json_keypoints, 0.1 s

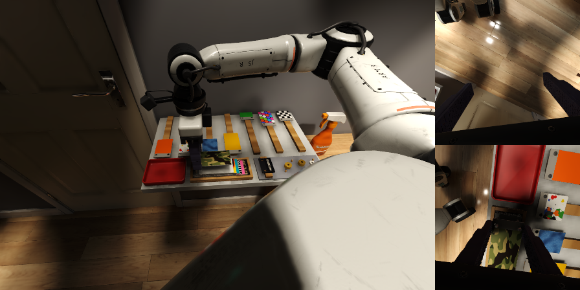R 415 -217 78, 0 0 -100, 80 -60 0, 55. L 405 245 254, 0 0 -100, 0 100 0, 128. Base. Head -40 46. Camera 131 -52 461, 53 -45 -72, -65 -76 0
{"right": {"points": [415.7, -217.1, 197.6, 385.0, -194.8, 77.6, 445.6, -239.7, 77.5]}, "left": {"points": [405.2, 245.5, 374.4, 405.2, 319.4, 254.4, 405.3, 171.4, 254.4]}, "base": [0.0, 0.0, 0.000], "head": [-0.706, 0.801]}

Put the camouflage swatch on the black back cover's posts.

{"right": {"points": [415.5, -217.2, 174.6, 389.4, -198.1, 54.6, 441.2, -236.5, 54.5]}, "left": {"points": [405.3, 245.4, 374.4, 405.2, 319.4, 254.4, 405.3, 171.4, 254.4]}}
